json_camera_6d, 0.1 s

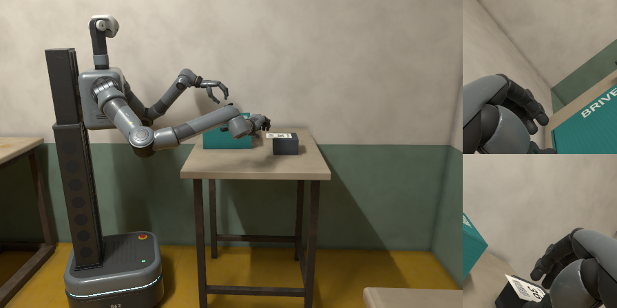R 120 -96 1584, 34 48 81, 40 -85 34, 26, tips 17 26 124, 25 68 125, 6 68 125, -14 68 121. L -52 -291 1938, 51 82 25, -86 48 19, 28, tips 17 -24 123, 26 -69 124, 6 -69 124, -15 -70 121. Base. Camera 1318, -1 -95 -31
{"right": {"position": [0.120, -0.096, 1.584], "rotation": [-0.852, -0.208, 0.480, 0.400, -0.850, 0.342], "gripper": 0.026, "thumb": [0.017, 0.026, 0.124], "index": [0.025, 0.068, 0.125], "middle": [0.006, 0.068, 0.125], "ring": [-0.014, 0.068, 0.121]}, "left": {"position": [-0.052, -0.291, 1.938], "rotation": [-0.040, 0.311, -0.950, -0.859, 0.475, 0.192], "gripper": 0.028, "thumb": [0.017, -0.024, 0.123], "index": [0.026, -0.069, 0.124], "middle": [0.006, -0.069, 0.124], "ring": [-0.015, -0.070, 0.121]}, "base": [0.000, 0.000, 0.000]}

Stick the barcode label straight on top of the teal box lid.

{"right": {"position": [0.133, -0.065, 1.588], "rotation": [-0.897, -0.135, 0.422, 0.283, -0.907, 0.311], "gripper": 0.026, "thumb": [0.017, 0.025, 0.124], "index": [0.025, 0.067, 0.125], "middle": [0.006, 0.068, 0.124], "ring": [-0.014, 0.068, 0.121]}, "left": {"position": [-0.052, -0.291, 1.938], "rotation": [-0.040, 0.311, -0.950, -0.859, 0.475, 0.192], "gripper": 0.028, "thumb": [0.017, -0.025, 0.123], "index": [0.025, -0.069, 0.124], "middle": [0.006, -0.069, 0.124], "ring": [-0.015, -0.070, 0.121]}, "base": [0.000, 0.000, 0.000]}
